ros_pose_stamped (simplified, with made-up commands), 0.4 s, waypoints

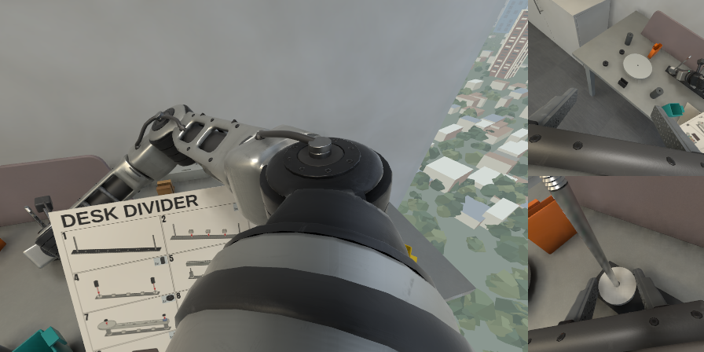R 637 -279 775, 74 -20 -64, -26 -97 -1, 53. L 471 249 1126, 62 -36 -70, -50 -87 0, 110. Base. Head -75 38. Camera 62 -83 1251, 20 -76 -62, -97 -26 0
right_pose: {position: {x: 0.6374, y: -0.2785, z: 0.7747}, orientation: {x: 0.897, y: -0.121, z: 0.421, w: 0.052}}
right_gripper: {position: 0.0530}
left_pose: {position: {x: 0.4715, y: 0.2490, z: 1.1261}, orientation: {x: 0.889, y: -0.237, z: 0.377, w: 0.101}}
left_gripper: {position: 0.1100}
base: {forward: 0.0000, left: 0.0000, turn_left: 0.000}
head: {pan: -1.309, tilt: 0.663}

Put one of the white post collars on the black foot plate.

right_pose: {position: {x: 0.6370, y: -0.2787, z: 0.7741}, orientation: {x: 0.898, y: -0.123, z: 0.420, w: 0.049}}
right_gripper: {position: 0.0680}
left_pose: {position: {x: 0.4719, y: 0.2489, z: 1.1260}, orientation: {x: 0.890, y: -0.237, z: 0.377, w: 0.102}}
